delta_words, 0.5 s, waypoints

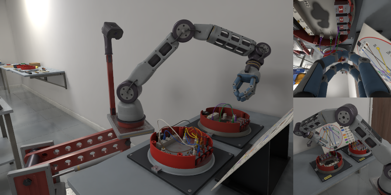R 416 237 836, -50 72 -48, 68 -1 -73, 0, tips 18 -6 147, 18 6 148, -18 7 147, -18 -5 146. Base. Camera 414, -1 27 96, 100 2 0

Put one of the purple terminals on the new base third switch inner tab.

R right 10 down 68 away 4 tipaway 0t500504498i500493497m500496499r500504498 B500500500
